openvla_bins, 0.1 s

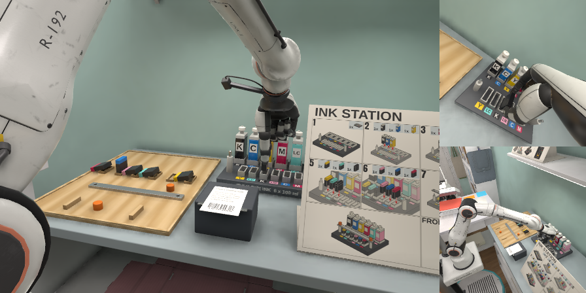R 134 21 820, -1 96 28, 28 -27 92, 22, tips 21 37 177, 22 97 178, 9 64 89, -15 60 79, -31 60 72. Base. Camera 347, 2 -96 -28

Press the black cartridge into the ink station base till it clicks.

129 130 128 130 126 128 13 129 137 124 130 120 124 128 128 128 128 128 128 128 128 128 128 128 128
